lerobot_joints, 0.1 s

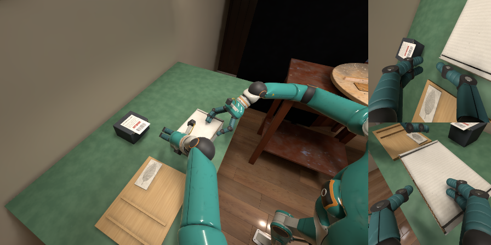R joints 74 63 -37 107 -98 53 -99, 590 -85 90, 40 67 -62, 87 -49 3, 67, tips 0 -43 145, 12 41 147, -12 42 147. L joints 115 65 -87 101 -128 44 -79, 695 102 122, 74 -29 -61, -67 -40 -62, 26, tips 0 22 146, 12 -21 146, -12 -21 146. Torso joints 384. Base. Camera 421 409 641, 38 -57 -73, -81 -58 2
{"right_j1.pos": 73.9, "right_j2.pos": 62.9, "right_j3.pos": -36.8, "right_j4.pos": 107.4, "right_j5.pos": -97.6, "right_j6.pos": 52.8, "right_j7.pos": -98.6, "right_grip.pos": 53, "right_thumb_x.pos": 0.0, "right_thumb_y.pos": -42.6, "right_thumb_z.pos": 145.0, "right_index_x.pos": 11.5, "right_index_y.pos": 41.4, "right_index_z.pos": 146.7, "right_middle_x.pos": -11.5, "right_middle_y.pos": 42.1, "right_middle_z.pos": 146.7, "left_j1.pos": 115.1, "left_j2.pos": 64.6, "left_j3.pos": -87.1, "left_j4.pos": 101.1, "left_j5.pos": -128.3, "left_j6.pos": 43.7, "left_j7.pos": -78.7, "left_grip.pos": 20, "left_thumb_x.pos": 0.0, "left_thumb_y.pos": 22.1, "left_thumb_z.pos": 145.7, "left_index_x.pos": 11.5, "left_index_y.pos": -20.7, "left_index_z.pos": 146.3, "left_middle_x.pos": -11.5, "left_middle_y.pos": -20.9, "left_middle_z.pos": 146.4, "t1.pos": 384.0, "forward.pos": 0.0, "left.pos": 0.0, "turn_left.pos": 0.0}

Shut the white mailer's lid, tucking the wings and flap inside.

{"right_j1.pos": 73.9, "right_j2.pos": 62.6, "right_j3.pos": -36.9, "right_j4.pos": 106.8, "right_j5.pos": -96.9, "right_j6.pos": 53.1, "right_j7.pos": -98.8, "right_grip.pos": 52, "right_thumb_x.pos": 0.0, "right_thumb_y.pos": -42.7, "right_thumb_z.pos": 144.9, "right_index_x.pos": 11.5, "right_index_y.pos": 40.7, "right_index_z.pos": 147.3, "right_middle_x.pos": -11.5, "right_middle_y.pos": 39.2, "right_middle_z.pos": 147.5, "left_j1.pos": 117.9, "left_j2.pos": 59.5, "left_j3.pos": -90.9, "left_j4.pos": 96.2, "left_j5.pos": -132.6, "left_j6.pos": 48.1, "left_j7.pos": -79.6, "left_grip.pos": 21, "left_thumb_x.pos": 0.0, "left_thumb_y.pos": 22.4, "left_thumb_z.pos": 145.0, "left_index_x.pos": 11.5, "left_index_y.pos": -21.0, "left_index_z.pos": 146.3, "left_middle_x.pos": -11.5, "left_middle_y.pos": -20.6, "left_middle_z.pos": 146.3, "t1.pos": 383.0, "forward.pos": 0.1, "left.pos": 0.0, "turn_left.pos": 0.0}
